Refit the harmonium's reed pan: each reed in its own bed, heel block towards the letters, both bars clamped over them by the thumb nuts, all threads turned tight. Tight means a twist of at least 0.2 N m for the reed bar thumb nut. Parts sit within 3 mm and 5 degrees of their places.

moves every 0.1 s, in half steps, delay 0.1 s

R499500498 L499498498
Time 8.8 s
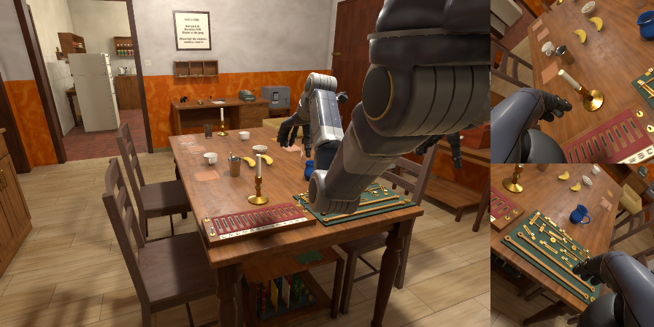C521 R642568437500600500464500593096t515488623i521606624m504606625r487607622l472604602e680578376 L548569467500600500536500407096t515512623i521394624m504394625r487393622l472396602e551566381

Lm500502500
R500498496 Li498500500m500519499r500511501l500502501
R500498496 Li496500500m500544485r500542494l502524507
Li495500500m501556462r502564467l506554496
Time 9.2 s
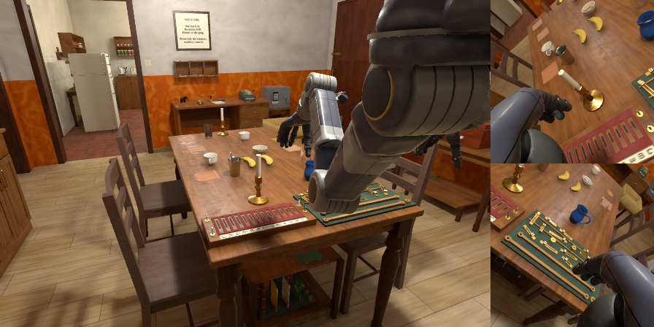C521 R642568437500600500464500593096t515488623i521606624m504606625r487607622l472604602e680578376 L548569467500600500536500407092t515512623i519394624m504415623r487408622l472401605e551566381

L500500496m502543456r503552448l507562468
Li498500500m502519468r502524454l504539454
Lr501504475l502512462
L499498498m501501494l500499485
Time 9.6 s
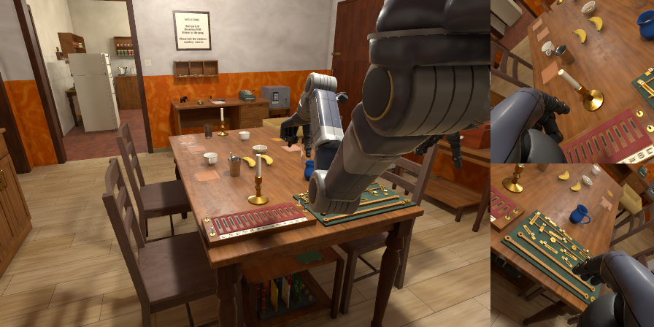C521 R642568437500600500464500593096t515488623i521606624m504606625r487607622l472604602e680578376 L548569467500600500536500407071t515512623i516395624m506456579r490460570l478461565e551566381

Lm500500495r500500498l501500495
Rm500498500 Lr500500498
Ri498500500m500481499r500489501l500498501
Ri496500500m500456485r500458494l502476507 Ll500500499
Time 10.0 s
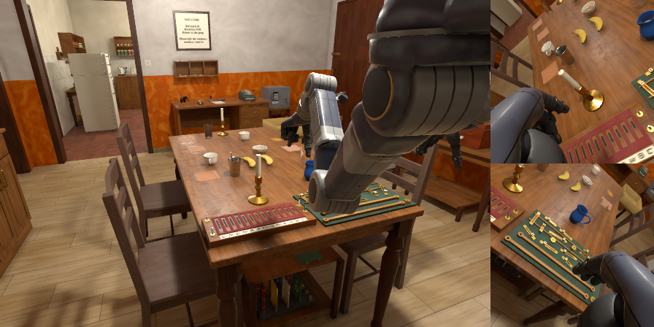C521 R642568437500600500464500593096t515488623i521606624m504602625r487605622l472604602e680578376 L548569467500600500536500407072t515512623i516395624m506456574r490460567l479461561e551566381

Ri495500500m502444462r502436467l506446496 Ll500500499
Rm502457456r503448447l507438468
Ri498500500m502481468r502477454l504461454
Rr501496475l502488462
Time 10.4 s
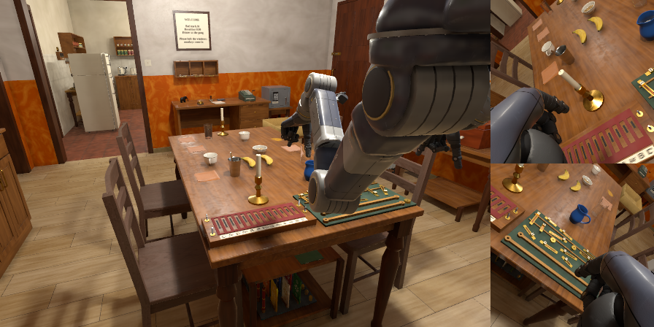C521 R642568437500600500464500593071t515488623i516604624m506544582r490540574l478538577e680578376 L548569467500600500536500407072t515512623i516395624m506456574r490460566l479461560e551566381

Rm500499494r500500493l500501485
Rm500500495r500500498l501500495
Rr500500498 B503503499
B511512498
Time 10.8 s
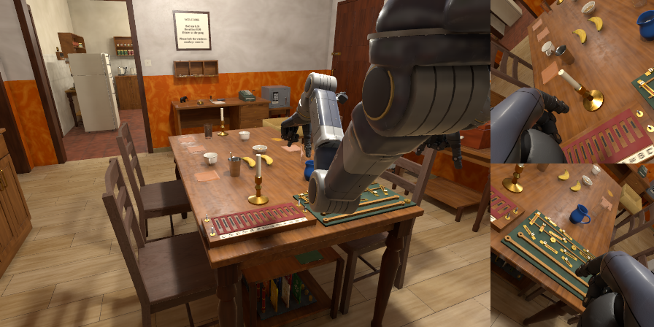C521 R642568437500600500464500593072t515488623i516605624m506544575r490540567l479539562e680578376 L548569467500600500536500407072t515512623i516395624m506456574r490460566l479461560e551566381

Rl500500499 B521522495
Rl500500499 B530531493
B536537492
B539540492
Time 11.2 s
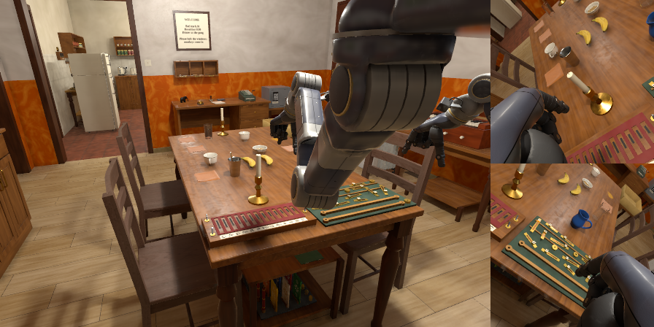C521 R627568443500600500466500594072t515488623i516605624m506544574r490540566l479539560e664578383 L533569475500600500534500406072t515512623i516395624m506456574r490460566l479461560e535566390

B538538492
B533533493
B524525494
B514515496
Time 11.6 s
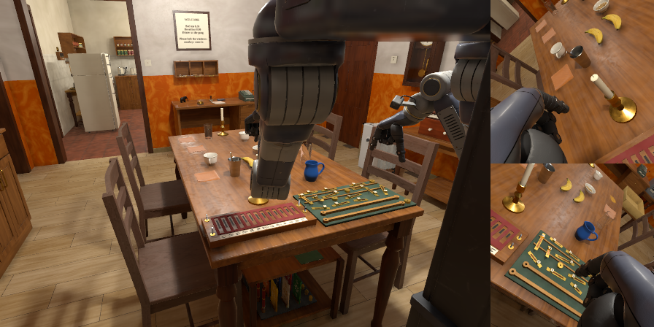C521 R609568452500600500468501595072t515488623i516605624m506544574r490540566l479539560e646578389 L516570486500600500532499405072t515512623i516395624m506456574r490460566l479461560e517566400

hold
hold
hold
hold
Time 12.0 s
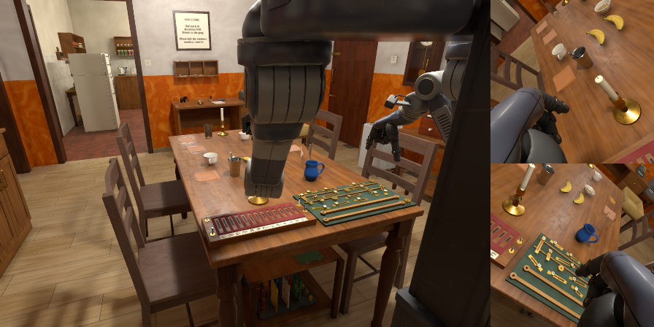C521 R610568451500600500468500595072t515488623i516605624m506544574r490540566l479539560e645578390 L517569486500600500532500405072t515512623i516395624m506456574r490460566l479461560e516566400

hold
hold
hold
hold
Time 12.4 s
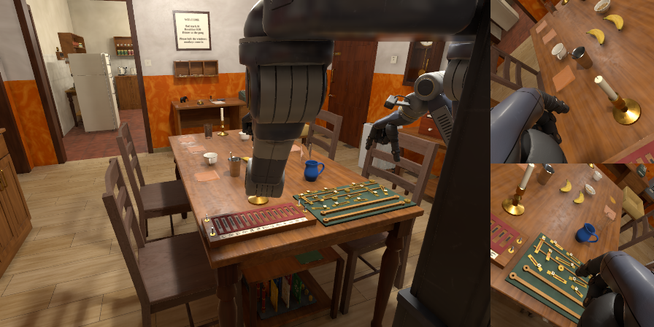C521 R609568452500600500468500595072t515488623i516605624m506544574r490540566l479539560e645578390 L516569487500600500532500405072t515512623i516395624m506456574r490460566l479461560e515566401

hold
hold
R499502498 L499500498
R497508499e501508502 L497508499e500508500
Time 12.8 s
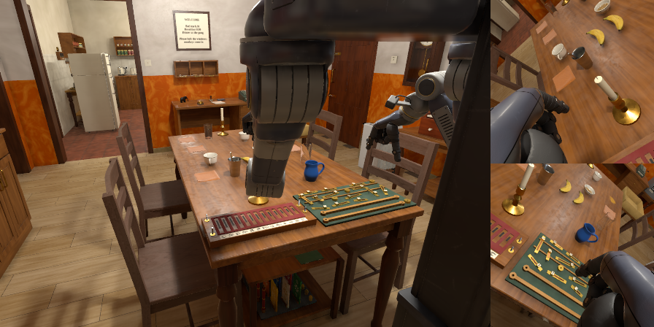C521 R610568452500600500468500595072t515488623i516605624m506544574r490540566l479539560e645578390 L516569486500600500532500405072t515512623i516395624m506456574r490460566l479461560e515566400

R498520497e505522504 L496522497e500522500
R500534496e504536503 L498534497e500536500
R501544497e493544495 L501544497e500542500
R501550497e481548486 L501548497e500544496
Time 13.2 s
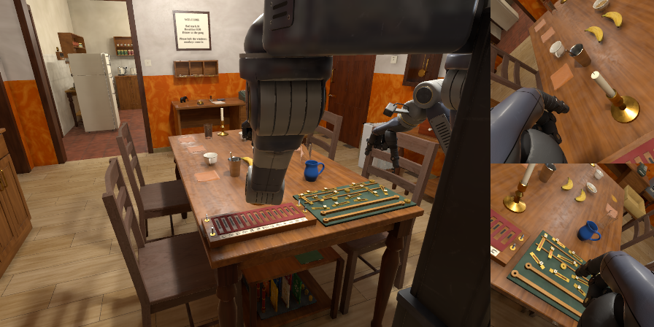C521 R609574452500600500468500595072t515488623i516605624m506544574r490540566l479539560e644583389 L516576486500600500532500405072t515512623i516395624m506456574r490460566l479461560e516571400

R501548497e483546486 L501546497e498542497
R498542497e495542496 L498542497e500540500
R498538497e504540503 L498538497e501540502
R499538498e506538506 L499536498e499538503
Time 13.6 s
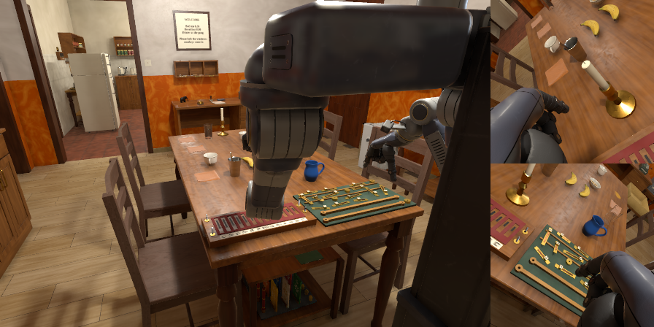C521 R609586452500600500468500595072t515488623i516605624m506544574r490540566l479539560e641596387 L516587486500600500532500405072t515512623i516395624m506456574r490460566l479461560e516583400

R501538497e506538506 L501536497e499538503
R501538497e504540503 L499538498e501540502
R498538497e504540503 L499538498e501540502
R498540497e500540500 L499540498e498540501
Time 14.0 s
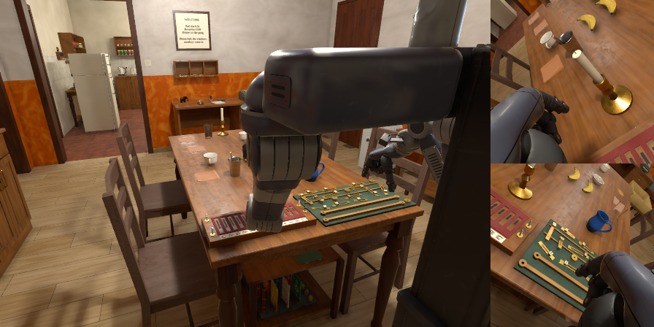C521 R609595452500600500468500595072t515488623i516605624m506544574r490540566l479539560e642605388 L516596486500600500532500405072t515512623i516395624m506456574r490460566l479461560e516592400

R501540497e500540500 L501540497e498540501
R501534497e513536511 L500534496e499538503
R499520498e526524522 L499520498e499528507
Re518510515 L499506498
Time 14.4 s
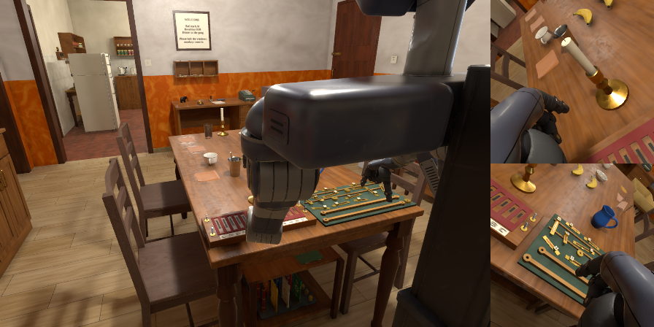C521 R609602452500600500468500595072t515488623i516605624m506544574r490540566l479539560e644612390 L516603486500600500532500405072t515512623i516395624m506456574r490460566l479461560e515600400

hold
hold
hold
hold
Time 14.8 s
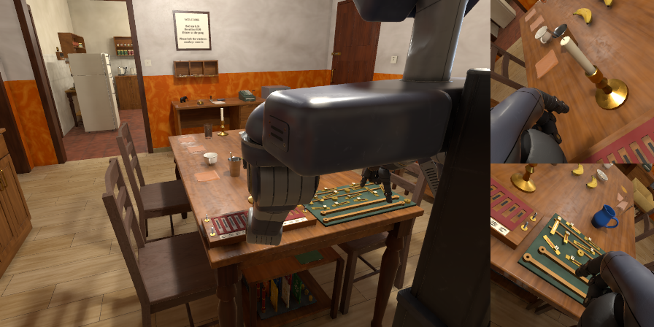C521 R609602452500600500468500595072t515488623i516605624m506544574r490540566l479539560e645612390 L516603486500600500532500405072t515512623i516395624m506456574r490460566l479461560e515600401

R504508516500514500500t500501500i500499500 L483500489t500499500i500501500
R511518535500530500500t500507502i500493502m500500499r500500499l500500499 L461502476500502500500t500493502i500507502m500500499r500500499l500500499
R516530562500550500500t500503501i500498501m501500500r500501500l501500500 L434504459500504500500t500497501i500502501m500501500r500499500l501500500
R524538588500568500500t500509501i500491501e509492545 L412502444500504500500t500493502i500508502m500501500
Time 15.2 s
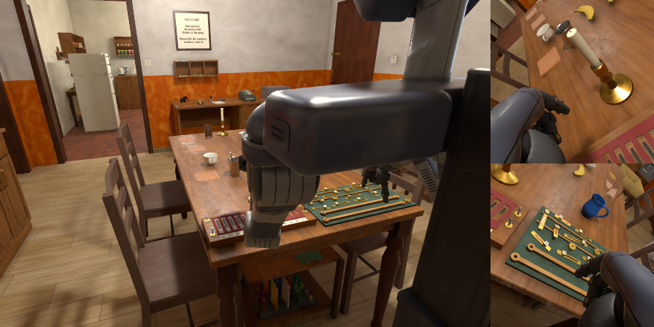C521 R611605458499600499484501599067t515491624i516602625m506544574r490540565l479539559e644613391 L510604483500600500531500405066t515509624i516398625m506456574r490460566l479461559e514601399

R530544603502580499500t500512499i499488499r500500501e517484568 L396504437500504500500t500485503i500516503m500500498r500499499l500500498
R532546610502586499500t500507502i500492502m500500499r500500499l500500499e510478584 L392506434500506500500t500493500i499509500m500499500r500500501l499500500
R530548611502586499500t500500499i500499500m499500500r500499500l499500500e498472595 L391506432t500493498i499506497l500500501
R532546610503586498500t500502499i500495495e487466601 L391504432499504498500t500498496i500503492r500500501l500500501
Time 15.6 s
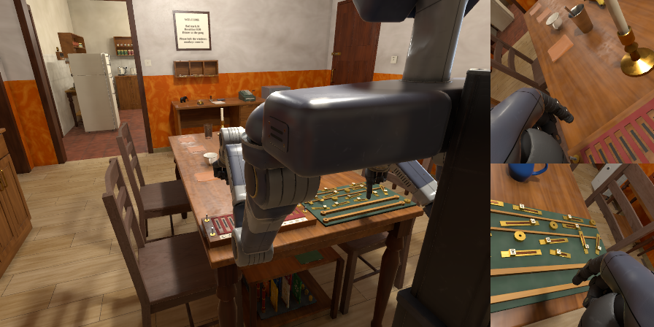C521 R618617484499600499551502586054t515500626i515593627m507544574r490540565l479539559e646608410 L484605467500600500527500404049t515498625i515411626m506456574r490460566l478461559e506607388

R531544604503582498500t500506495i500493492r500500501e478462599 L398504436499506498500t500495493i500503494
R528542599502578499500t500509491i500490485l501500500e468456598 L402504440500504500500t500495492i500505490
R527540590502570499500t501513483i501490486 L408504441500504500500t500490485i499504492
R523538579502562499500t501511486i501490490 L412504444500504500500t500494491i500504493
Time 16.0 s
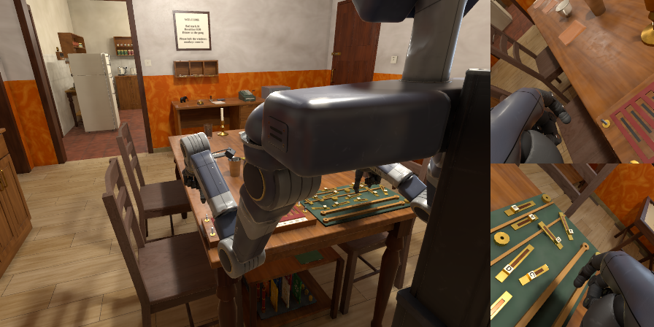C521 R625627507500600499590500543036t516510616i516580612m506544574r490540566l479539560e639599431 L462606454500600500524500403038t516490616i515418615m506456574r490459566l478461560e499608384

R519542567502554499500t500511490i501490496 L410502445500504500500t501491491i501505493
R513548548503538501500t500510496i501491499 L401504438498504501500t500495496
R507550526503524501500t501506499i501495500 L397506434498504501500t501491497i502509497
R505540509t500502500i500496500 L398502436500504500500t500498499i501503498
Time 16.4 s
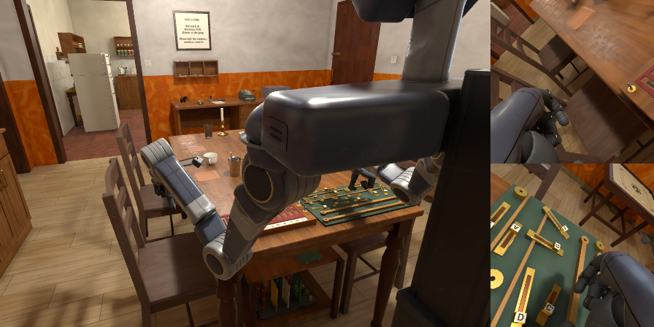C521 R628638518500600499599500513019t517523606i517569608m506544574r490540566l479539560e630592441 L440607440500600500520500402026t516481607i516423608m506456574r490459566l478461560e490605382

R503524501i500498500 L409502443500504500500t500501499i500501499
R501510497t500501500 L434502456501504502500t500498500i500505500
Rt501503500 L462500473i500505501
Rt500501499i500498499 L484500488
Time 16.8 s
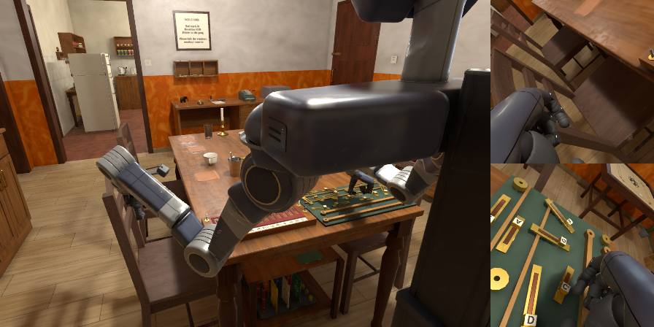C521 R628641518500600500599500512017t517524607i517567608m506544574r490540566l479539560e630592441 L425608431500600500518500402021t516479607i517429608m506456574r490459566l478461560e482602381

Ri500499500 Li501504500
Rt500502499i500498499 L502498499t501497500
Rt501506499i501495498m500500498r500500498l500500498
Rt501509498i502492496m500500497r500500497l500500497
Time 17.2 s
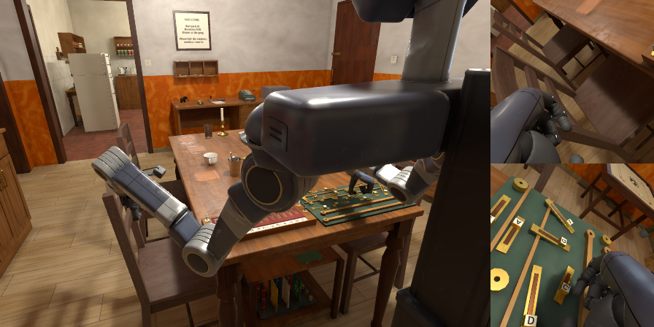C521 R628641518500600500599500512015t517525606i517566608m506544574r490540566l479539560e630592441 L424608431500600500518500402016t517476607i518433608m506456574r490459566l478461560e482602381

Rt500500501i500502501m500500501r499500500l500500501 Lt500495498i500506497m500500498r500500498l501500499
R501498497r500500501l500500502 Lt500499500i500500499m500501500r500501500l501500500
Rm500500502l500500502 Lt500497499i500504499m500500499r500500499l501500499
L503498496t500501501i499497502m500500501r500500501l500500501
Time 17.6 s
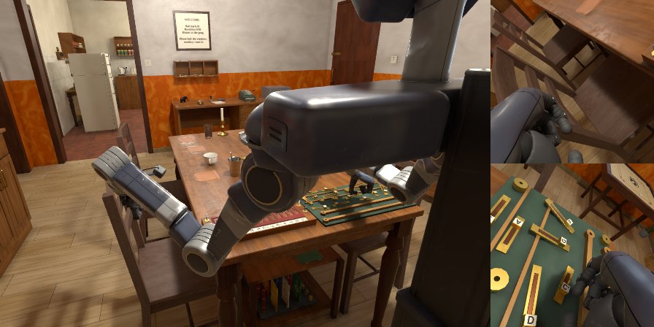C521 R628641518500600500599500512013t517527606i518567608m506543574r490540566l479539560e630592441 L424608431500600500518500402011t517473606i518435607m506457573r490460566l479461559e482602381

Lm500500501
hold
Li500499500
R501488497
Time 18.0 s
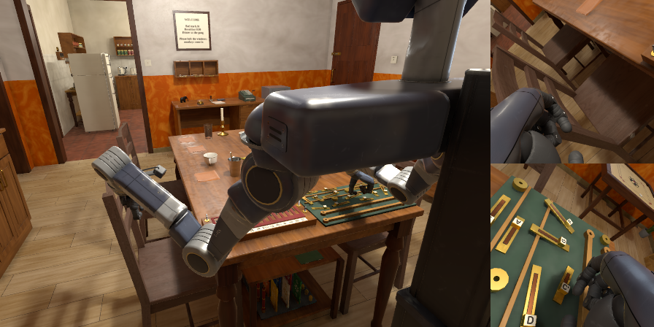C521 R628641518500600500599500512014t517527607i518567608m506543574r490540566l479539560e630592441 L424608430500600500518500402013t517473607i517433608m506457574r490460566l479461560e482602381

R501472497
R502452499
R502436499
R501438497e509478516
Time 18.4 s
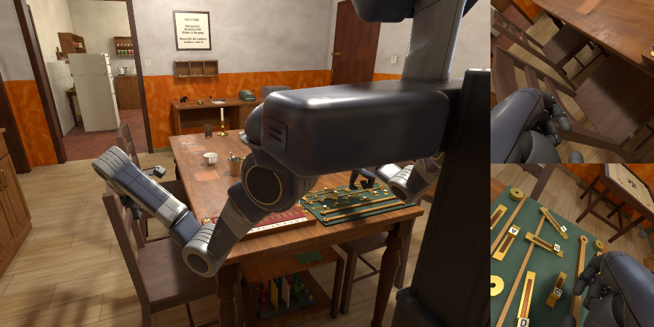C521 R628633518500600500599500512014t517527607i518567608m506543574r490540566l479539560e630591442 L424608430500600500518500402013t517473607i517433608m506457574r490460566l479461560e482602381

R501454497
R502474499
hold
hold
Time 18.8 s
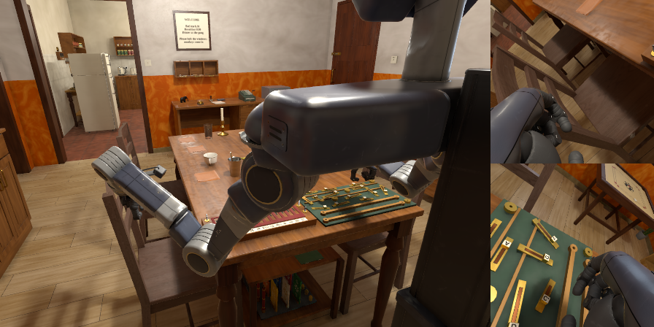C521 R628625518500600500599500512014t517527607i518567608m506543574r490540566l479539560e632588444 L424608430500600500518500402013t517473607i517433608m506457574r490460566l479461560e482602380

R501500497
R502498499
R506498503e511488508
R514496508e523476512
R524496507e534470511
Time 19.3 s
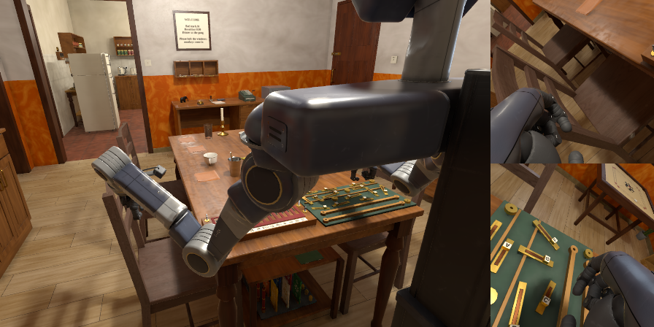C521 R629625519500600500599500512014t517527607i518567608m506543574r490540566l479539560e635586445 L424608430500600500518500402013t517473607i517433608m506457574r490460566l479461560e482602381

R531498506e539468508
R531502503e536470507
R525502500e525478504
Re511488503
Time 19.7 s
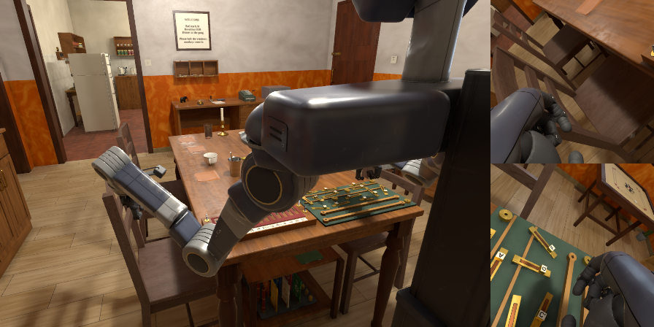C521 R635625521500600500599500512014t517527607i518567608m506543574r490540566l479539560e643580446 L424608430500600500518500402013t517473607i517433608m506457574r490460566l479461560e482602381

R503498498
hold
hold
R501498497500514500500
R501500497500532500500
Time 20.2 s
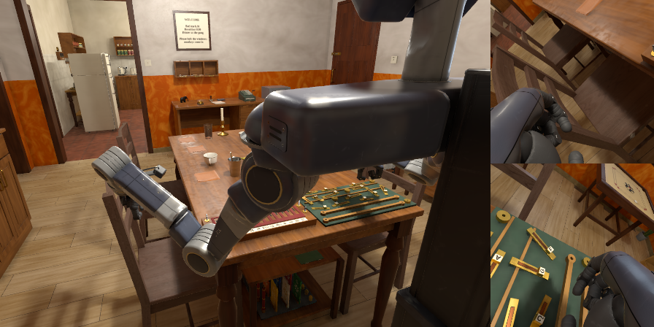C521 R636625521500600500599500511014t517527607i518567608m506543574r490540566l479539560e642579447 L424608430500600500518500402013t517473607i517433608m506457574r490460566l479461560e482602380

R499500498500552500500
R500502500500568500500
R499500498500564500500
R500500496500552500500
